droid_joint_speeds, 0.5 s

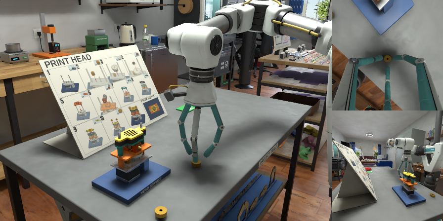R joints 109 17 -100 111 -81 80 -25, 372 67 37, 0 1 -100, 47 -88 0, 36, tips 0 -24 199, 22 13 199, -21 12 200. Torso joints 278. Base. Camera -46 624 415, 65 -68 -34, -72 -69 0

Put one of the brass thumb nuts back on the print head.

[-0.01, -0.01, 0.00, -0.01, -0.01, 0.00, 0.00, 0.81, 0.000, 0.000, 0.000, -0.001, -0.001, 0.000, 0.002, -0.001, 0.000, 0.000, 0.000, 0.000, 0.000]
